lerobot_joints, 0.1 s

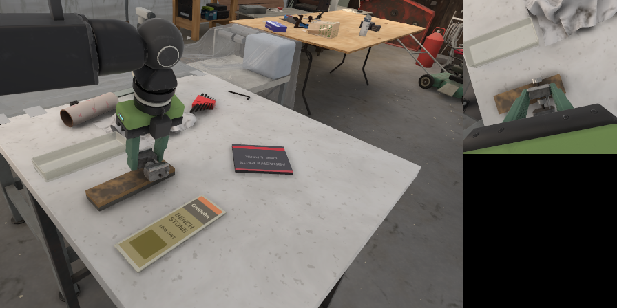R joints 58 139 15 -92 -97, 446 -518 57, 20 17 -97, 63 -78 0, 47. Torso joints 734. Camera -84 -641 433, 83 -8 -55, -3 -99 10
{"j1.pos": 58.4, "j2.pos": 138.6, "j3.pos": 14.9, "j4.pos": -92.2, "j5.pos": -97.2, "grip.pos": 43, "t1.pos": 734.4}

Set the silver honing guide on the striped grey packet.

{"j1.pos": 59.1, "j2.pos": 189.1, "j3.pos": 15.1, "j4.pos": -89.0, "j5.pos": -87.3, "grip.pos": 30, "t1.pos": 734.5}
